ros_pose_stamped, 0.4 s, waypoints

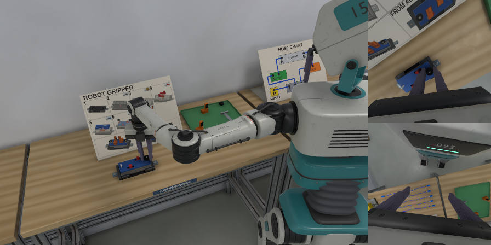R 290 -22 320, 0 0 -100, 0 100 0, 128. L 150 707 49, 0 0 -100, -3 -100 0, 25. Base. Camera -736 478 868, 81 5 -59, 3 -100 -5
right_pose: {position: {x: 0.2904, y: -0.0218, z: 0.3202}, orientation: {x: 0.000, y: -1.000, z: 0.000, w: 0.000}}
right_gripper: {position: 0.1280}
left_pose: {position: {x: 0.1497, y: 0.7073, z: 0.0492}, orientation: {x: 1.000, y: -0.014, z: 0.001, w: 0.002}}
left_gripper: {position: 0.0250}
base: {forward: 0.0000, left: 0.0000, turn_left: 0.000}

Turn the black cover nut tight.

right_pose: {position: {x: 0.2903, y: -0.0219, z: 0.3205}, orientation: {x: 0.000, y: -1.000, z: 0.000, w: 0.000}}
left_pose: {position: {x: 0.1487, y: 0.7075, z: 0.0492}, orientation: {x: 0.883, y: -0.469, z: 0.001, w: 0.002}}
left_gripper: {position: 0.0001}
base: {forward: 0.0000, left: 0.0001, turn_left: 0.000}
